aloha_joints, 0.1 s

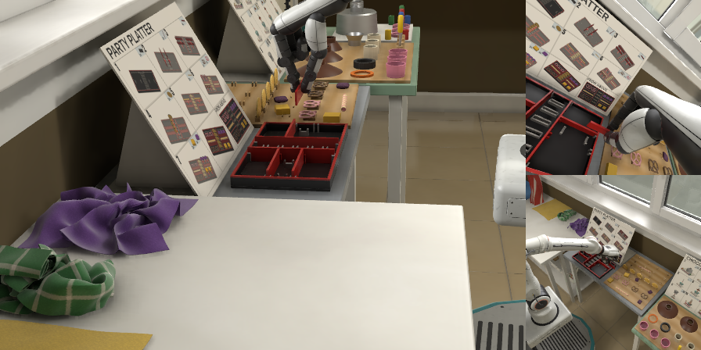R joints 4 -7 126 -3 26 -12, 574 -12 836, 2 -1 -100, 100 -3 2, 0, tips 22 53 177, 24 72 178, 9 64 89, -14 61 79, -31 60 72. Torso joints 316. Base. Camera 168 1582 1266, 27 -89 -35, -96 -28 -4
[0.074, -0.115, 2.202, -0.054, 0.447, -0.212, 0.00, 0.022, 0.053, 0.177, 0.024, 0.072, 0.178, 0.009, 0.064, 0.089, -0.014, 0.061, 0.079, -0.031, 0.060, 0.072, 0.316, 0.000, 0.000, 0.000]

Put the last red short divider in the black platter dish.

[-0.017, -0.156, 2.282, -0.199, 0.411, 0.024, 0.00, 0.024, 0.068, 0.172, 0.025, 0.065, 0.176, 0.009, 0.064, 0.089, -0.014, 0.061, 0.079, -0.030, 0.059, 0.073, 0.316, 0.000, 0.000, 0.000]
